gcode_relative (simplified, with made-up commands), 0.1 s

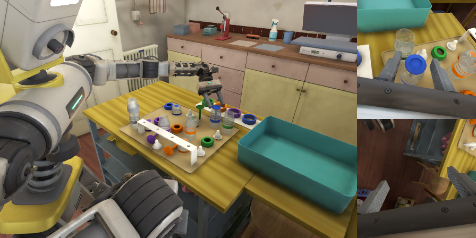R 317 -249 209, 3 46 -89, 20 87 45, 110. L 558 382 123, 22 -82 -53, -97 -26 0, 54. Base. Camera 337 -503 603, 4 85 -53, 100 -6 -2

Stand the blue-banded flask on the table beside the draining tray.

T1 G91 G1 X2.5 Y6.1 Z-7.4 A3.5 B-0.2 C-2.5 S110.0
